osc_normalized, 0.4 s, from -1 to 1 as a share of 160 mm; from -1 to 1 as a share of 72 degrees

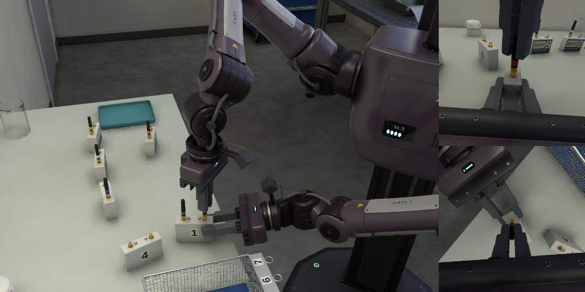R 433 -339 101, 1 0 -100, 100 4 1, 7. L 431 -334 39, 49 -85 -21, -87 -50 0, 25. Camera 1002 8 692, -73 -40 -56, -49 87 1

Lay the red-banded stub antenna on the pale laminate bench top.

[0.000, -0.005, 0.030, -0.003, 0.001, 0.269, 0.99, 0.000, 0.000, 0.000, 0.000, 0.000, 0.000, 0.99]
